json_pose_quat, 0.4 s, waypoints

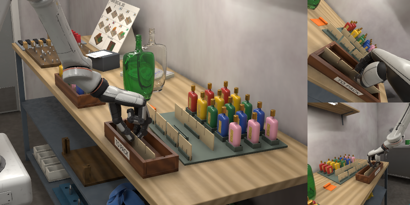R 587 204 65, 14 -17 -98, 99 -3 15, 0, tips 21 57 176, 34 75 177, 8 76 177, -14 61 79, -31 60 72. Base. Camera -34 -1171 742, 42 84 -35, 89 -45 0
{"arm": {"position": [0.587, 0.204, 0.065], "rotation": [0.111, 0.719, 0.686, -0.007], "gripper": 0.000, "thumb": [0.021, 0.057, 0.176], "index": [0.034, 0.075, 0.177], "middle": [0.008, 0.076, 0.177], "ring": [-0.014, 0.061, 0.079], "little": [-0.031, 0.060, 0.072]}, "base": [0.000, 0.000, 0.000]}

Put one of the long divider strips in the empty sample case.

{"arm": {"position": [0.587, 0.204, 0.063], "rotation": [0.111, 0.719, 0.686, -0.006], "thumb": [0.024, 0.074, 0.170], "index": [0.031, 0.066, 0.173], "middle": [0.008, 0.069, 0.174], "ring": [-0.014, 0.062, 0.079], "little": [-0.031, 0.059, 0.072]}}
